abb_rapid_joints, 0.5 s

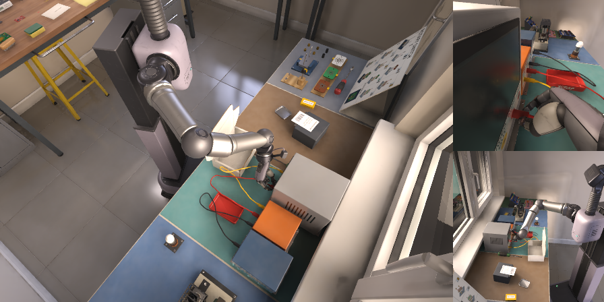R joints 90 50 58 95 53 83 21, 520 -316 57, 62 -19 -76, -56 -78 -26, 1, tips 11 31 103, 13 52 105, 5 38 53, -9 36 47. Torso joints 807. Base. Camera 464 -732 1003, -14 49 -86, 98 21 -4
MoveAbsJ [90.1,50.0,57.6,95.4,53.5,83.3,20.9], vmax, fine, tool0;
g_MoveTo 0.8;
Set_thumb [10.7,31.4,103.5];
Set_index [12.9,51.7,105.3];
Set_middle [5.5,37.9,53.1];
Set_ring [-8.6,35.7,47.3];
Set_torso [807.4];
Set_base [0.0,0.0,0.0];

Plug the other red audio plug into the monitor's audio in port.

MoveAbsJ [89.4,45.0,55.8,90.9,52.9,87.5,19.6], vmax, fine, tool0;
g_MoveTo 0.3;
Set_thumb [22.8,61.4,86.5];
Set_index [20.2,19.8,87.4];
Set_ring [-8.6,35.5,47.5];
